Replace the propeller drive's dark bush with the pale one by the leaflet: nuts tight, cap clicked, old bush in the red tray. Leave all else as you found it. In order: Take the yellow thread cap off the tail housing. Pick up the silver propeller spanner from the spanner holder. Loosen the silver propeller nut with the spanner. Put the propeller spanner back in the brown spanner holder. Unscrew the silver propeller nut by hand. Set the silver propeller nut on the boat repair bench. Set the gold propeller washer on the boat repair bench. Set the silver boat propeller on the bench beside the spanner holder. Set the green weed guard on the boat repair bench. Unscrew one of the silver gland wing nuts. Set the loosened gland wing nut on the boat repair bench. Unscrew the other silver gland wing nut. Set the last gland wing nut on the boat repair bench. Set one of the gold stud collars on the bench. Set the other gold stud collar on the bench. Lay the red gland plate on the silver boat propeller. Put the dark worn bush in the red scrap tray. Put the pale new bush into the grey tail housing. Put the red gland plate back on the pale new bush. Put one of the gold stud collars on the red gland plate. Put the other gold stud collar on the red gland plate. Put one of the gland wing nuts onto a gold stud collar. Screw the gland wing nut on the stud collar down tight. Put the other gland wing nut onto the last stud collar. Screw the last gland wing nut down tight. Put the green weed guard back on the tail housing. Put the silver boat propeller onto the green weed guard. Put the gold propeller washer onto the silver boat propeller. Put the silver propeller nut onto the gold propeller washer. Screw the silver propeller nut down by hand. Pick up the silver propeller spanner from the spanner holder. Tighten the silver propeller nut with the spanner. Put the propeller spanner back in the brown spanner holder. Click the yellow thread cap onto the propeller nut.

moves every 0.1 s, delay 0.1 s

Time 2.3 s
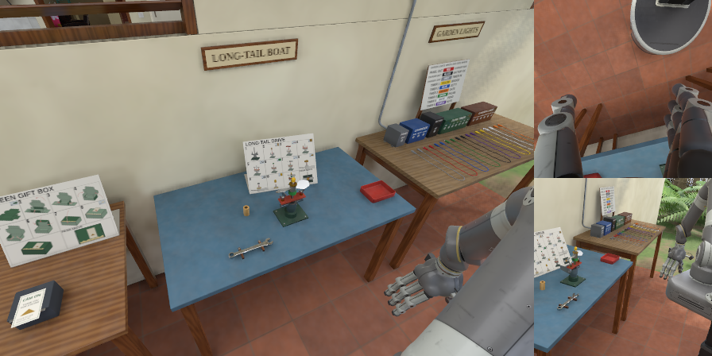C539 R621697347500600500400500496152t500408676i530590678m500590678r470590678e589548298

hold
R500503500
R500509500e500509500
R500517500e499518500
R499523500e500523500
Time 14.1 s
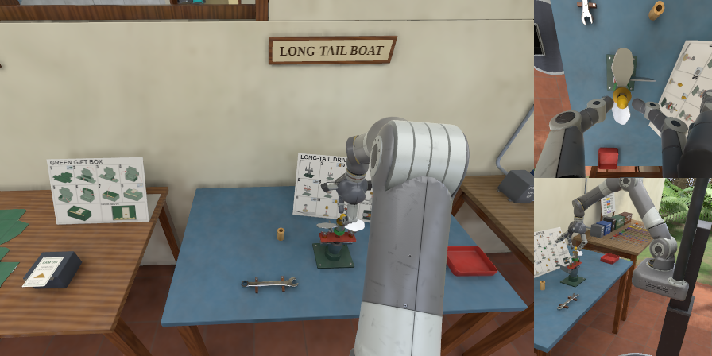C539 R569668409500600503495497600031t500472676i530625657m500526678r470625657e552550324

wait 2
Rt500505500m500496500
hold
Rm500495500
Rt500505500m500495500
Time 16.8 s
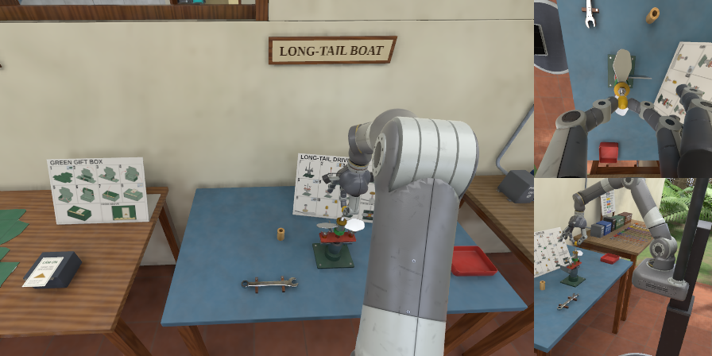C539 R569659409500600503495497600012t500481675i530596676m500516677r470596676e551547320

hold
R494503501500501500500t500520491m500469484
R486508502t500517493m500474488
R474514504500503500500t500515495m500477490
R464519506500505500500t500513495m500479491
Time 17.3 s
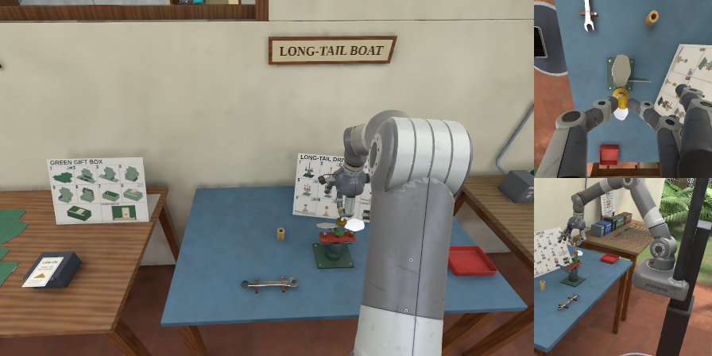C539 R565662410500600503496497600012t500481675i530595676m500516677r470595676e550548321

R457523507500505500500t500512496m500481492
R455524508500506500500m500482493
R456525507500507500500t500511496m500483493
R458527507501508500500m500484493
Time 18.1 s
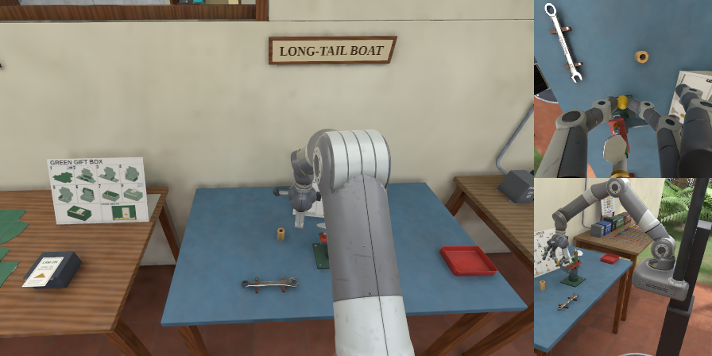C539 R532684415501600502516498599013t500480675i530595676m500517678r470595676e534558333

R492536501501506501500m500485494
R498542499501506500500
R500548500501506500500
R500549500501506500500
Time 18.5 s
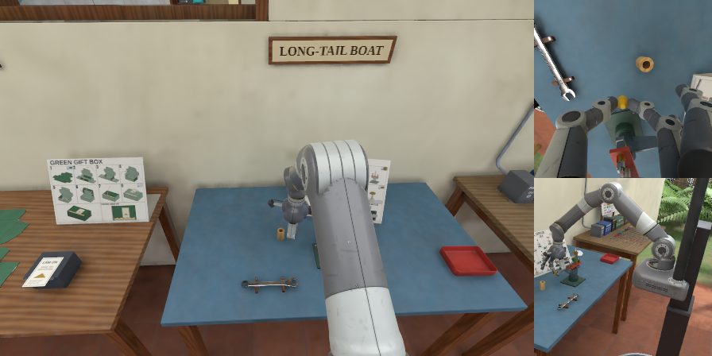C539 R527703416501600502527498596013t500480675i530595676m500517678r470595676e530567339

R501543500501504500500
R501536499501503500500
R500527500
R500519500
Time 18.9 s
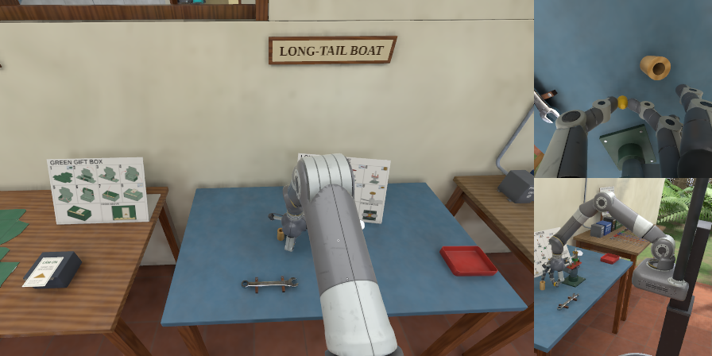C539 R527721416501600502533497594013t500480675i530595676m500517678r470595676e528579346

R500511500
R501507499
hold
R500501500
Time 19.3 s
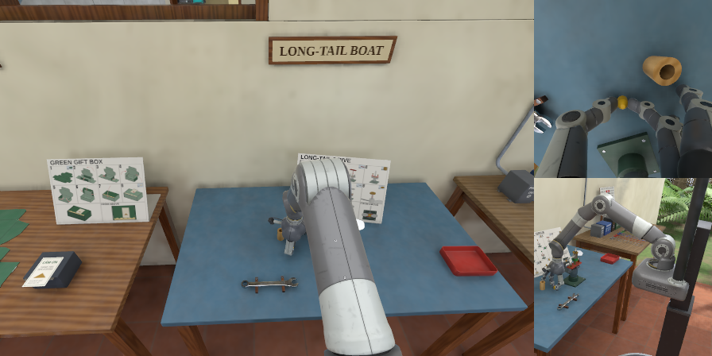C539 R527726416501600503533497594013t500480675i530595676m500517678r470595676e528583348

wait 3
R500500500t500505498m500492497
Rt500499500m500499500
R500499500t500498500m500501500
R500498500t500497500m500502500
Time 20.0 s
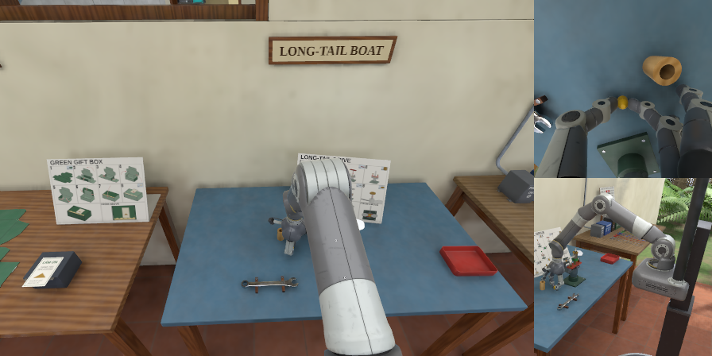C539 R527726416501600503533497594015t500480675i530595676m500518678r470595676e528583348

R500493500t500496500m500503500
R499486499t500495500i500508496m500505500r500508496
R496478493t500496500i500517491m500505500r500517491
R492472486i500517491r500517491
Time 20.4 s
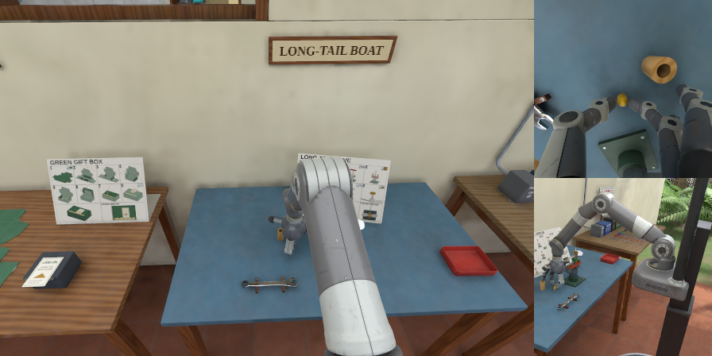C539 R527723416501600503533497594022t500476675i530596676m500521678r470596676e528580347

R487472478i500516490r500516490
R483477473i500514489r500514489
R486484478i500511491r500511491
R492491486i500508493r500508493
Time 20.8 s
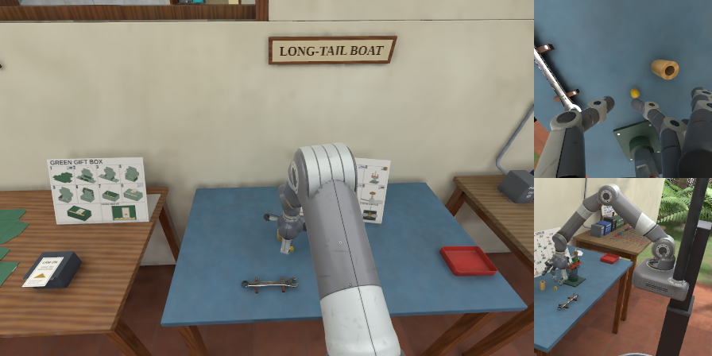C539 R523712409501600504533496594028t500473675i530614666m500524678r470614665e525568339

R497497494
hold
hold
Rt500500501m500501500
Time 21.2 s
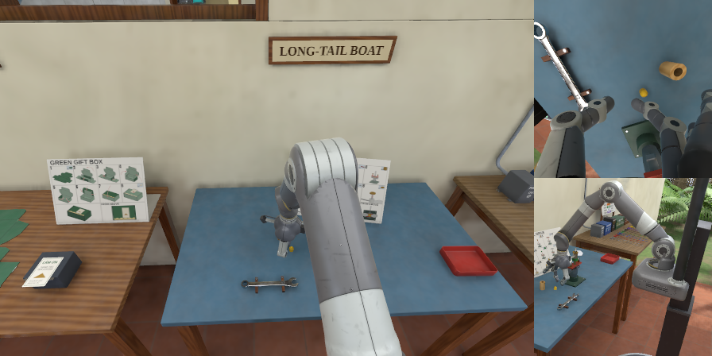C539 R520709403501600503533496594028t500473675i530624657m500524678r470624657e524565337

Rt500491504i500496504m500510503r500496504
Rt500470507i500485511m500531506r500485511
Rt500448504i500474518m500545504r500474518
Rt500443497i500471517m500553498r500473516
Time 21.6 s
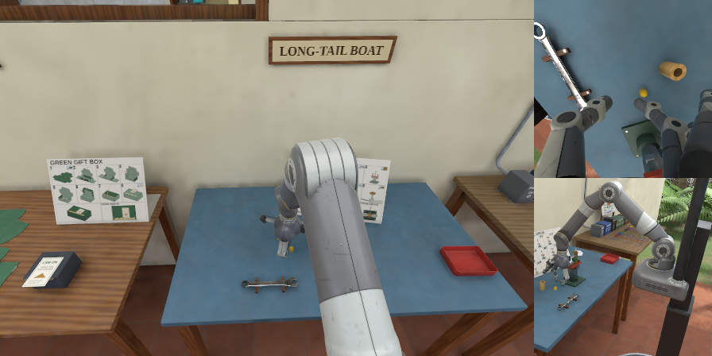C539 R520709403501600503533497594046t500465679i530620661m500534681r470620661e524565337

Rt500460494i500479511m500540494r500479511
Rt500478494
Rt500488496
hold
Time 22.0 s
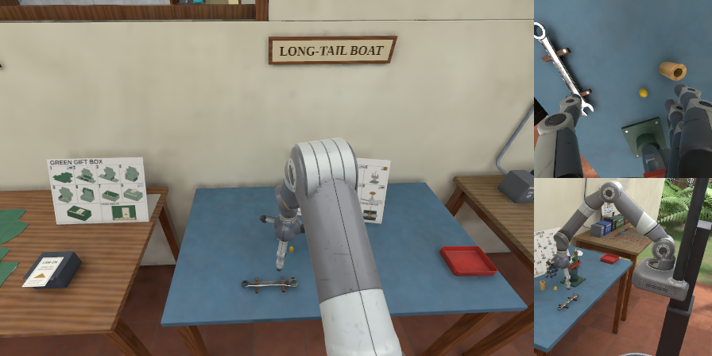C539 R520709403501600503533497594151t500413678i530592677m500587679r470593677e524565337

Rt500500499i500495501m500497500r500495501
R499500498500499500500t500511500i500487501m500488500r500487501
R497500496i500488500
R495500492500498500500t500510499i500490499m500490499r500489499
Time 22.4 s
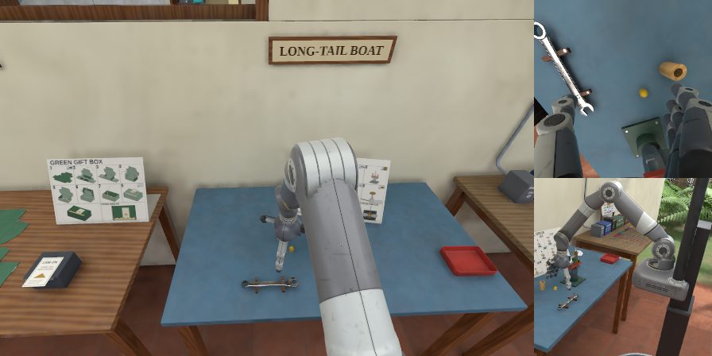C539 R519709403501600503532497595150t500412677i530586679m500585679r470586679e524565337

R493501488500496500500t500508499i500490499m500490499r500490499
R490502484499494501500t500507499i500489499m500489499r500490499
R488502481499493501500t500506500i500488500m500488500r500488500
R489503480500492500500t500507500i500487500m500487500r500488500
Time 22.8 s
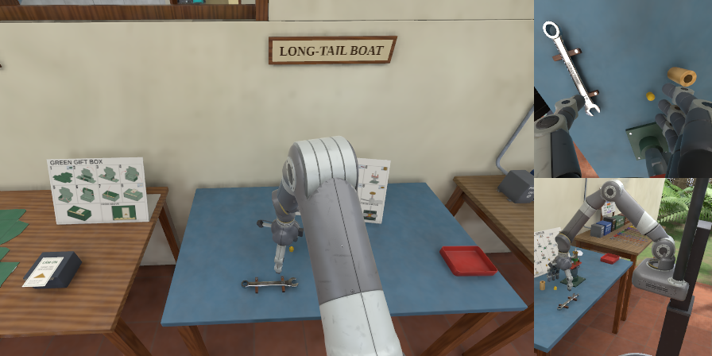C539 R517709399501600503528497596127t500422676i530573678m500572678r470573678e524563335

R488502480500491500500t500508499i500487500m500487500r500487500
R488502480499491500500t500508499i500487500m500487500r500488500
R489502481499491500500t500509499i500487500m500487500r500488500
R488503481499491500500t500509500i500487500m500487500r500488500
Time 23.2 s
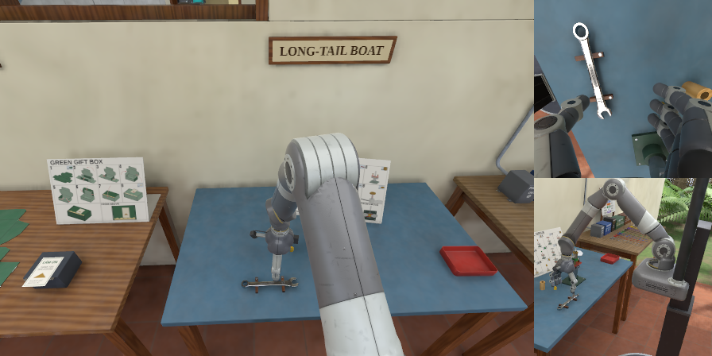C539 R511711389500600502514498599101t500432676i530556678m500556678r470557678e522560332

R488503481499491500500t500510500i500488500m500488500r500488500
R489504482499492500500t500511500i500488500m500488500r500488500
R491505484500494500500t500512500i500488500m500488500r500488500
R493506487500496500500t500511500i500488500m500488500r500488500
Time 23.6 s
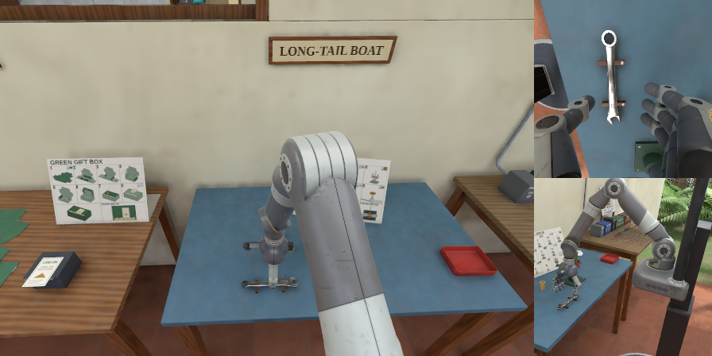C539 R507712382500600501502499600080t500440676i530543678m500543678r470545678e520558330

R495506491500497500500t500512500i500488500m500488500r500488500
R497505495t500512500i500495500m500495500r500490500
R499504498499499500500t500512500i500496500m500496500r500495500
Rt500512500i500497500m500497500r500496500
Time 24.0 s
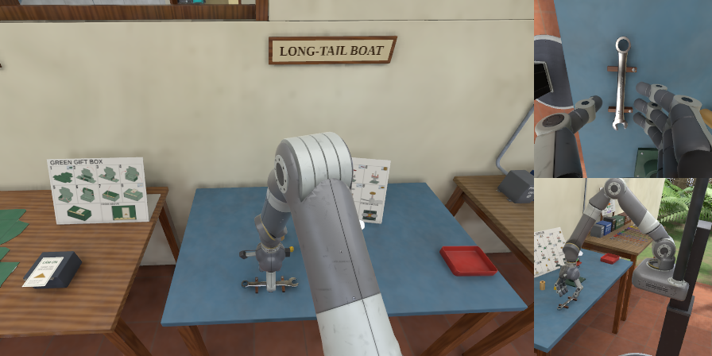C539 R504714377500600501496499600051t500454676i530529678m500528678r470529678e518559330

Rt500512500r500498500
Rt500512500
Rt500502500i500498500m500498500r500498500
Rt500502500i500499500m500500501r500499500
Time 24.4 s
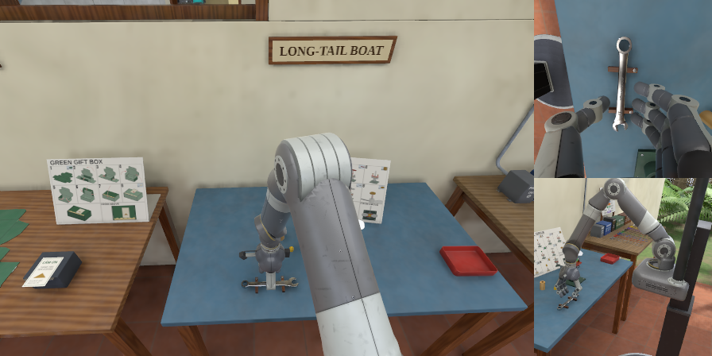C539 R504715376500600501495499600035t500467676i530526678m500526678r470526678e519559331

R500500500t500502500m500499500
Rt500507498i500498499m500498499r500498499
Rt500501500i500500501m500500499r500501500
R500501500t500504499i500498500m500498500r500498500
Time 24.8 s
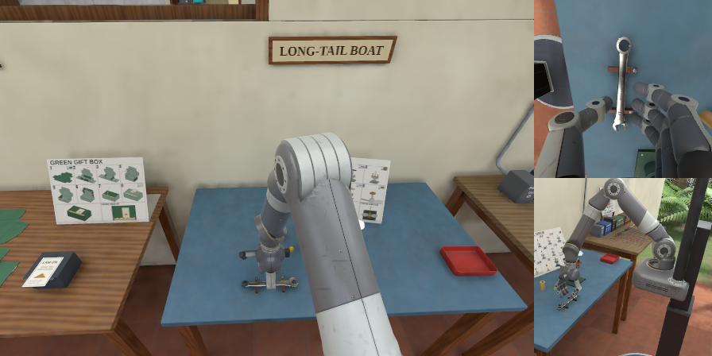C539 R504715376500600501495499600029t500472675i530525677m500524678r470524678e519559331

R500505500t500500501i500501501m500502501r500502501
R500509499i500501500
R500514499
R500517499
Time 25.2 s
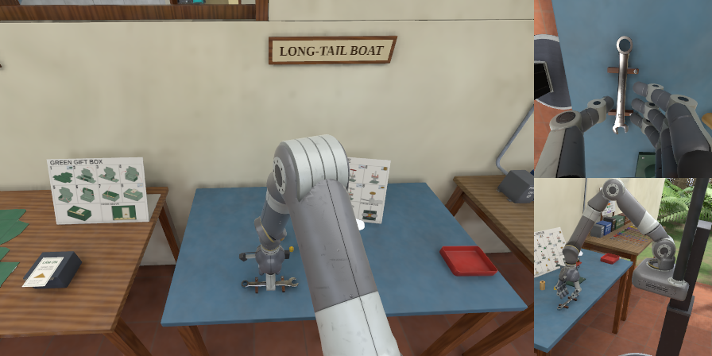C539 R503718376500600501495499600029t500472676i530525678m500525678r470525678e518561332

R500516499
R500513500
R500509500
R500506500
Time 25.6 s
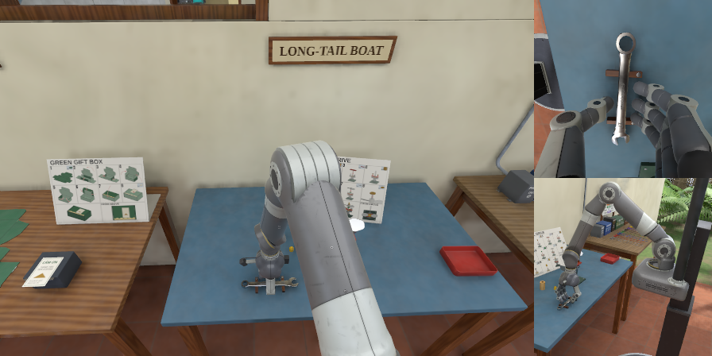C539 R503724376500600500495500600030t500472676i530526678m500525678r470526678e517566335

R500503500
hold
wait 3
Rt500505500i500495500m500495500r500494500
hold
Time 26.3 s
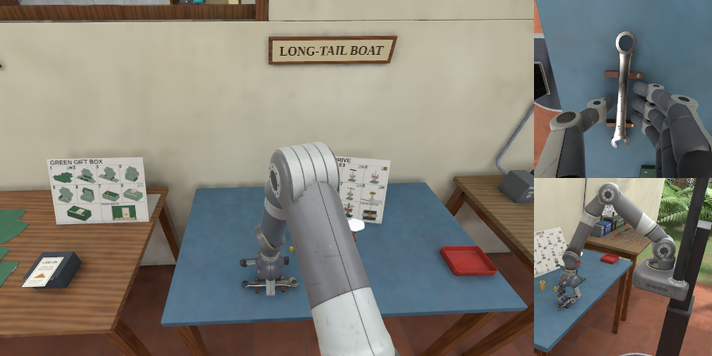C539 R503726376500600501495499600030t500472676i530526678m500525678r470526678e517567336

Rt500505500i500495500m500494500
Rt500505500i500495500m500494500r500494500
Rt500505500i500495500m500494500r500494500
Rt500501500i500495500m500494500r500494500
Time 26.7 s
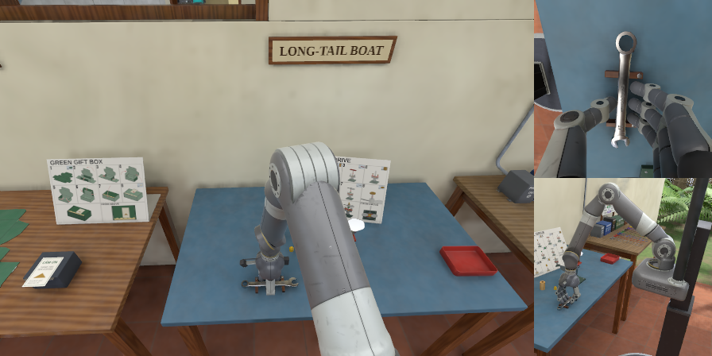C539 R503726376500600501495499600018t500478676i530519678m500519678r470519678e517567336

Rt500499500i500495500m500498500r500498500
Rt500505498i500498499m500497499r500497499
Rt500516494i500494497m500493497r500493497
Rt500526489i500490495m500488495r500488495
R500498500t500527487i500488495m500487494r500486494
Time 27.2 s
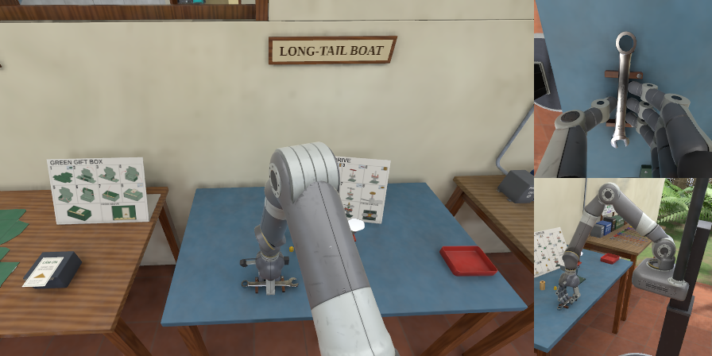C539 R503726376500600501495499600014t500479676i530516678m500516678r470516679e517567336

R500495500i500487495m500486494r500486494
R500488500t500525488
R500480500
R502470501501499500500
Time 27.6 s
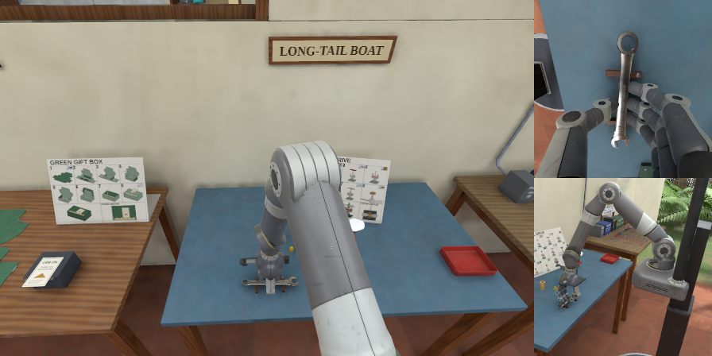C539 R503723376500600501495499600012t500481675i530516678m500516678r470515678e517565335

R504461501501497500500
R507456503500496500500
R510455506500495500500
R515458509501495500500
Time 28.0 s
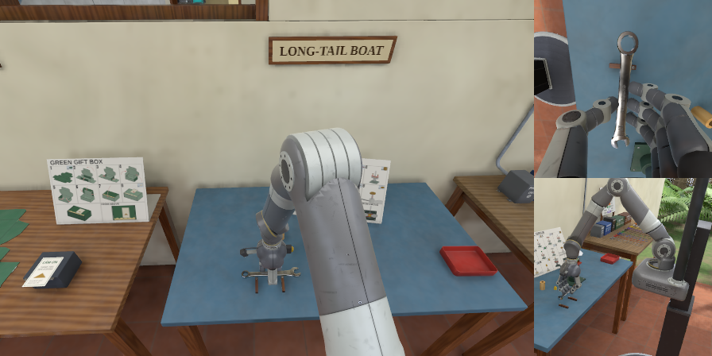C539 R505710377500600502492498600012t500481675i530516678m500516678r470515678e521554326

R520460511501495500500
R524462513500494500500
R528464516501493500500
R532466518501493500500
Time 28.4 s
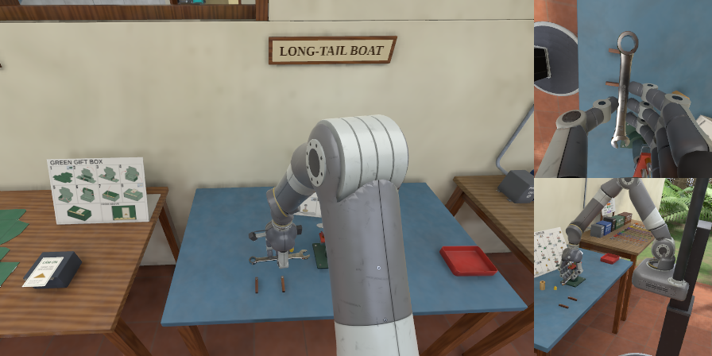C539 R513689382499600504483496598011t500481675i530516678m500516678r470515678e530545317

R535468519501494500500
R537471520501494500500
R538473521501494500500
R535478519501495500500
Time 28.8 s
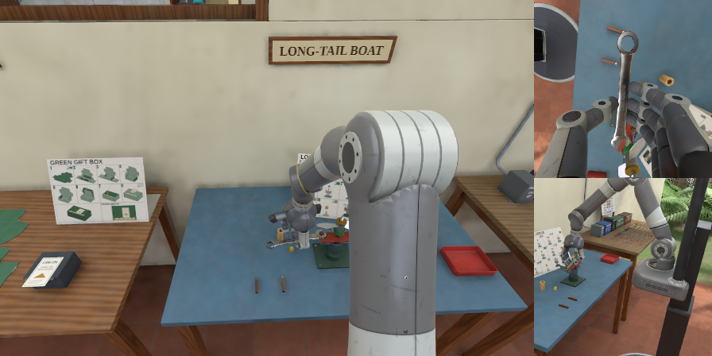C539 R528675390498600506473494596011t500481675i530516678m500516678r470515678e538541312

R530486517501497500500
R522496512500498500500
R512507507
R505512503
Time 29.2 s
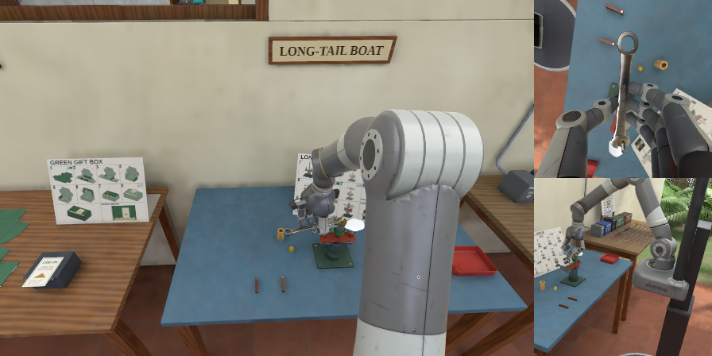C539 R541669397497600507467493594011t500481675i530516678m500516678r470515678e544542313

R502511500
R500508499
hold
R500500500
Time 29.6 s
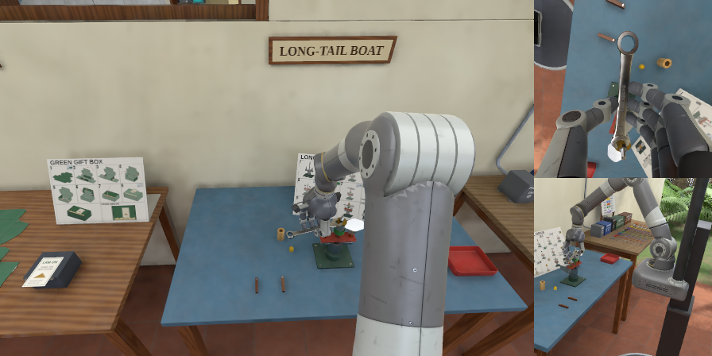C539 R543674398497600506467493594011t500481675i530516678m500516678r470515678e545544316

hold
hold
hold
R502500502500499500500
R504500503
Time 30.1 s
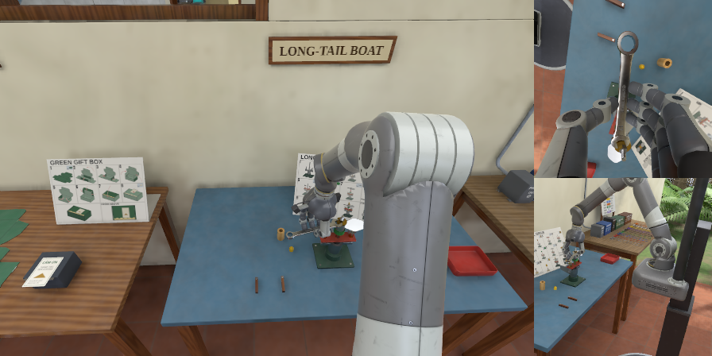C539 R543674398497600507467493594011t500481675i530516678m500516678r470515678e545544316

R505500503
R505499503
R505499503
R505500503
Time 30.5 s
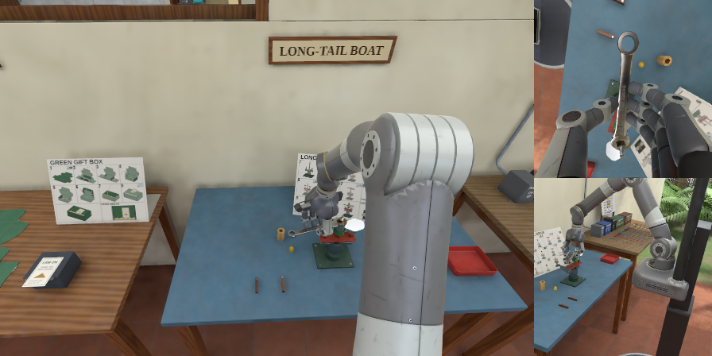C539 R545674400497600507466493594011t500481675i530516678m500516678r470515678e546544317

R505500503
R504500502
R504499502
R503499502
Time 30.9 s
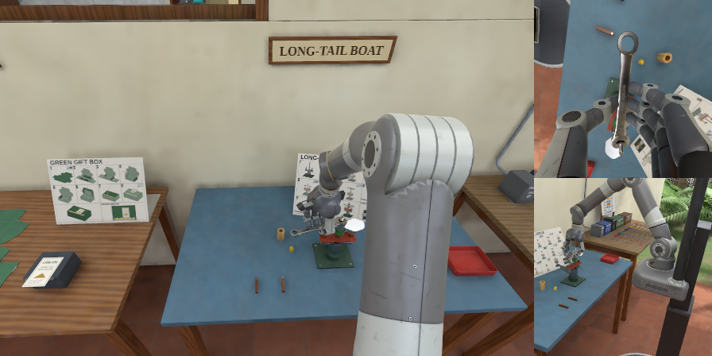C539 R547674401497600506466493594011t500481675i530516678m500516678r470515678e547545318

R502499501
R501500501
hold
hold
R501499500
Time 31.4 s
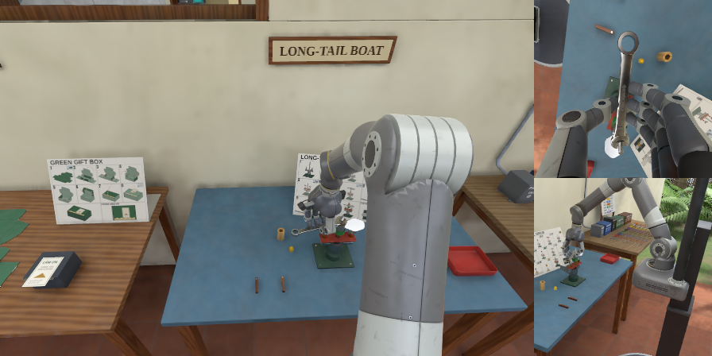C539 R547674401497600506467493594012t500481675i530517678m500516678r470515678e547545318

hold
hold
R502500499500498500500
R503499497500496500500
R503499496500495500500
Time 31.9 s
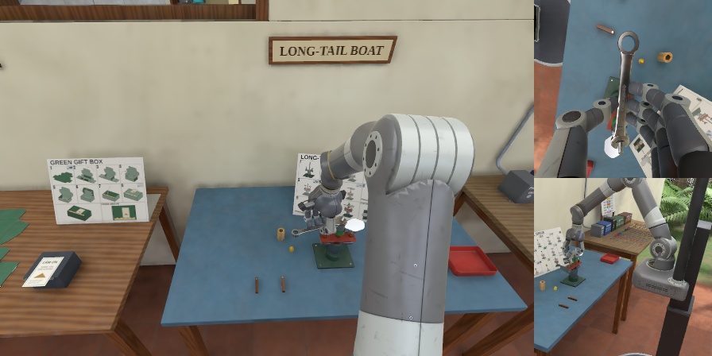C539 R548674401497600506465493593012t500481675i530517678m500516678r470515678e547545318

R503500496500494500500
R504500495500493500500
R505499493500493500500t500523489i500484493m500484493r500486494
R505500492500493500500
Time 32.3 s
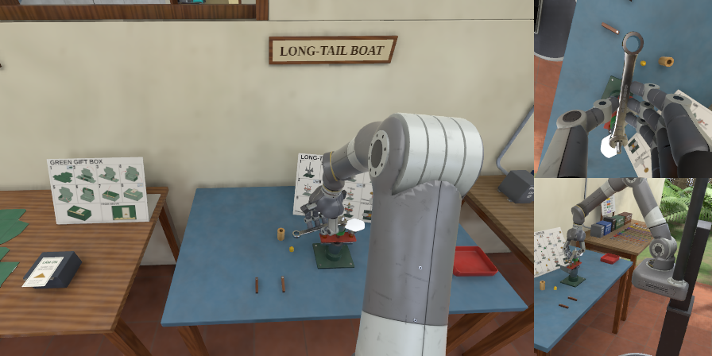C539 R548674400496600507456492590012t500482675i530519678m500517678r470515678e549545317

R506500491500491499500
R507500491499490499500
R508499490499488500500
R510499489500486500500
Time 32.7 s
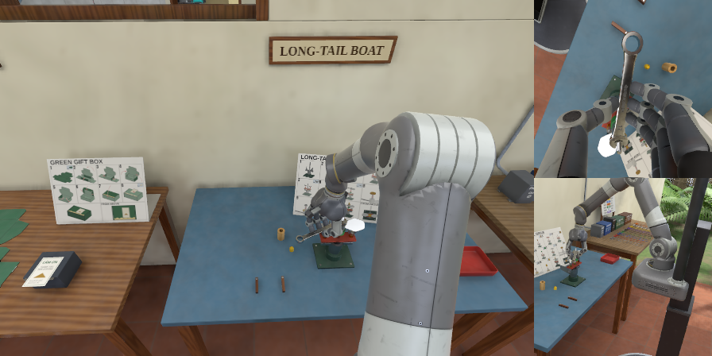C539 R550674397496600506445493583012t500482675i530519678m500517678r470515678e551544315

R511500488500484499500
R512500488500482499500
R513500489500482500500
R513499491500482500500
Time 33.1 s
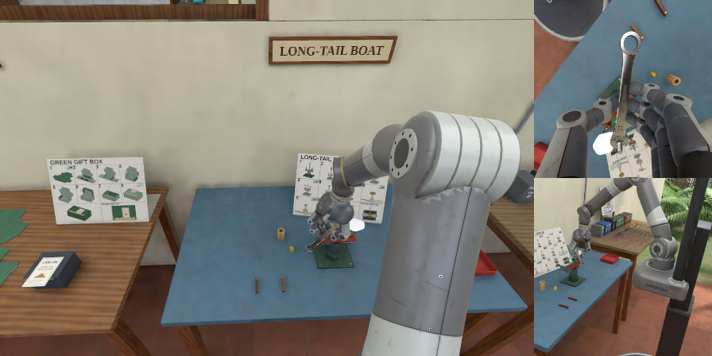C539 R554674392495600505427492568011t500482675i530518678m500516678r470515678e554542313

R512499492500483500500
R511500495500485500500
R510500496500487500500
R506499498500492499500
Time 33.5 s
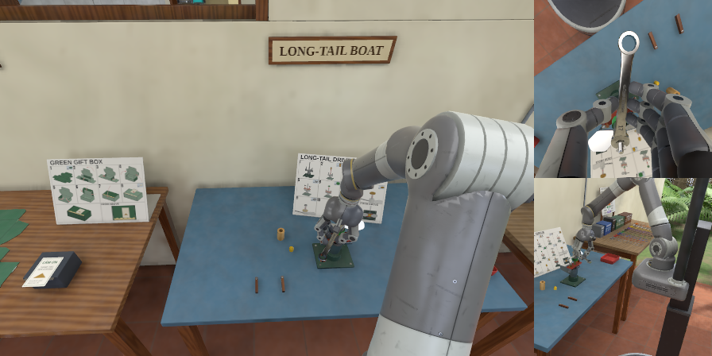C539 R558674389493600504413492548011t500481675i530517677m500516678r470516678e558542311

hold
hold
R500500498
R500499495
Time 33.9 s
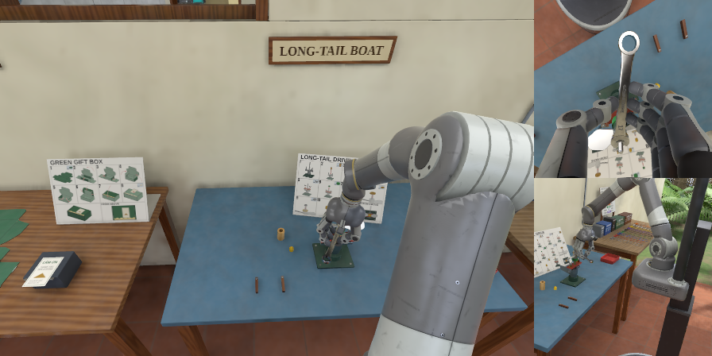C539 R559674388494600503411493544011t500481675i530517677m500516678r470516678e559542310

R498499491
R497499488
R497496489
R497491492
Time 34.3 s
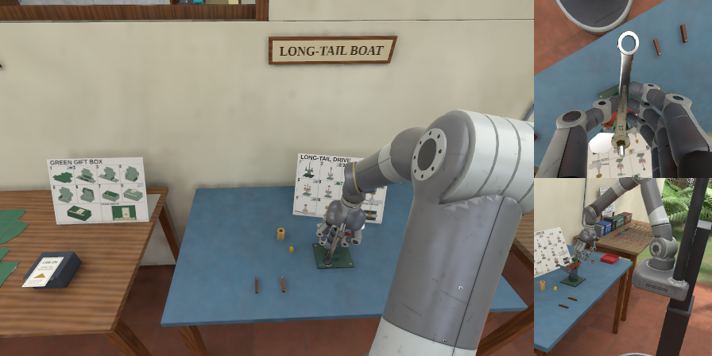C539 R558674384494600504411493544011t500481675i530517677m500516678r470516678e558540308

R495486495499503500500
R489486497499508500500
R479496498499514500500
R469511496499520499500
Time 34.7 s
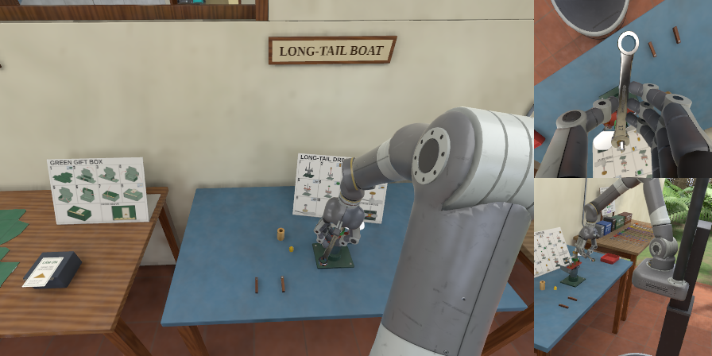C539 R556669383494600504413493549011t500481675i530517677m500516678r470516678e555538304

R464523496499526499500
R463529496499531499500
R464532496499534499500
R464534496498535499500
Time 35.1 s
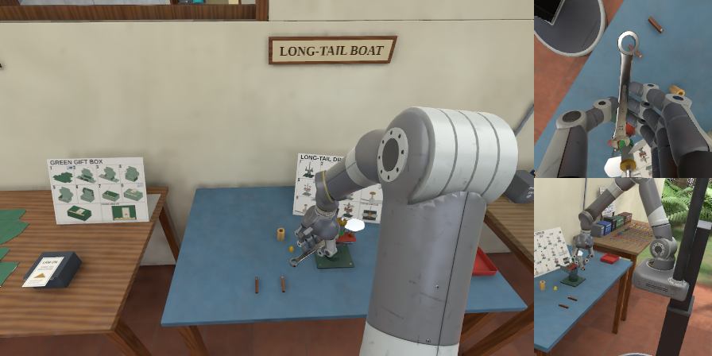C539 R539679381497600503444496582011t500481675i530517677m500516678r470516678e548539308

R462536495498533499500t500523490i500486495r500484494
R461537496499530499500
R462537496500521500500
R462537495500512500500
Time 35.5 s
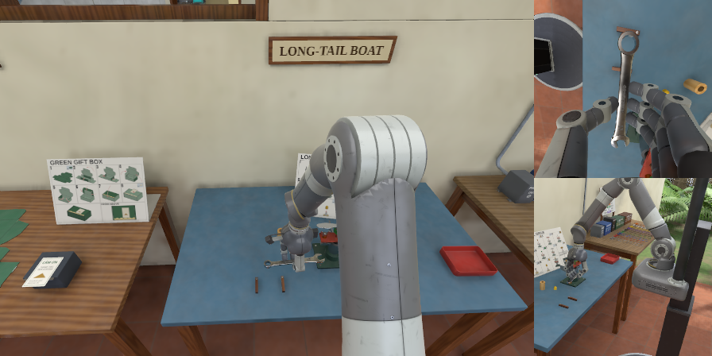C539 R525694379500600501484499599012t500481675i530517677m500516678r470515678e535546319

R463538495500505500500
R465539496
R473537497
R482533497
